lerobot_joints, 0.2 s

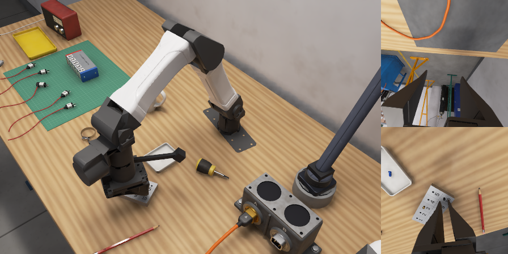R joints 17 26 90 64 91 24, 381 -185 42, 0 -1 -100, 12 99 -1, 15. L joints 1 -2 97 56 90 1, 400 297 172, 49 0 -87, -1 100 0, 75. Camera 547 346 815, -34 -61 -71, -88 48 0
{"right_j1.pos": 17.0, "right_j2.pos": 26.1, "right_j3.pos": 90.4, "right_j4.pos": 63.7, "right_j5.pos": 90.8, "right_j6.pos": 23.9, "right_grip.pos": 21, "left_j1.pos": 0.6, "left_j2.pos": -2.3, "left_j3.pos": 97.4, "left_j4.pos": 55.5, "left_j5.pos": 90.5, "left_j6.pos": 1.1, "left_grip.pos": 100}

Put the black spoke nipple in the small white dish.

{"right_j1.pos": 17.0, "right_j2.pos": 26.5, "right_j3.pos": 91.6, "right_j4.pos": 62.3, "right_j5.pos": 90.8, "right_j6.pos": 24.5, "right_grip.pos": 21, "left_j1.pos": 0.6, "left_j2.pos": -2.3, "left_j3.pos": 97.4, "left_j4.pos": 55.5, "left_j5.pos": 90.5, "left_j6.pos": 1.1, "left_grip.pos": 100}
